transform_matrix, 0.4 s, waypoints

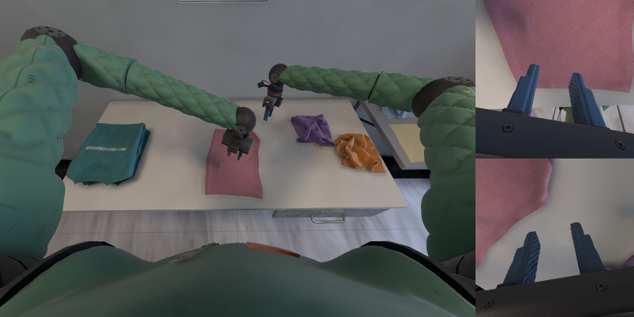R 808 -158 955, -13 10 -99, 83 -54 -16, 37. L 554 12 970, 3 15 -99, -38 -91 -15, 35. Base. Head 0 56. Camera 138 -3 1576, 55 0 -84, 0 -100 0
right matrix: 0.546 0.829 -0.125 0.808 0.838 -0.536 0.101 -0.158 0.017 -0.160 -0.987 0.955; gripper: 0.037
left matrix: 0.925 -0.379 0.031 0.554 -0.379 -0.913 0.150 0.012 -0.028 -0.150 -0.988 0.970; gripper: 0.035
base: 0.000 0.000 0.000
head: -0.001 0.979

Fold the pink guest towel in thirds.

right matrix: 0.318 0.948 -0.027 0.795 0.948 -0.318 0.023 -0.132 0.013 -0.033 -0.999 0.971
left matrix: 0.660 -0.751 0.014 0.650 -0.751 -0.660 0.030 0.106 -0.013 -0.030 -0.999 0.981
head: 0.000 0.978
